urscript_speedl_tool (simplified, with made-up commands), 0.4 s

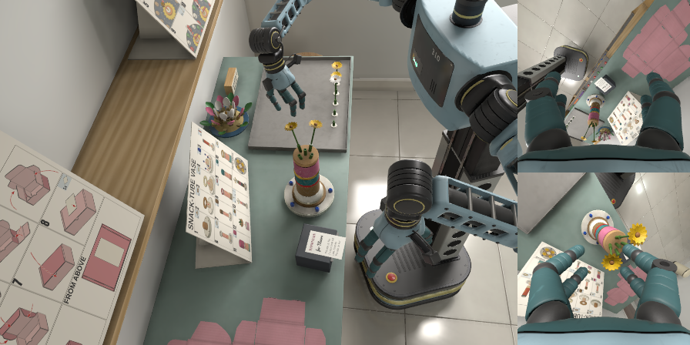R -43 974 913, 21 96 -21, 66 -29 -69, 50, tips 19 -33 131, 19 33 131, -19 33 131, -19 -33 131. L 151 818 367, 0 100 0, -89 0 -46, 112, tips 19 66 131, 19 -66 131, -19 -66 131, -19 66 131. Base. Camera 1362, -11 81 57, 99 14 0

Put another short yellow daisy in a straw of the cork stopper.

right: speedl(in_tool([0.192, -0.135, 0.061, 0.13, -0.04, 0.77]), a=5)
right: rq_move(140)
right: set_thumb([0.000, 0.000, 0.000])
right: set_index([0.000, 0.000, 0.000])
right: set_middle([0.000, 0.000, 0.000])
right: set_ring([0.000, 0.000, 0.000])
left: speedl(in_tool([-0.001, -0.001, -0.001, 0.00, 0.00, 0.00]), a=5)
left: rq_move(0)
left: set_thumb([0.000, 0.000, 0.000])
left: set_index([0.000, 0.000, 0.000])
left: set_middle([0.000, 0.000, 0.000])
left: set_ring([0.000, 0.000, 0.000])
set_base([0.000, 0.000, 0.000])
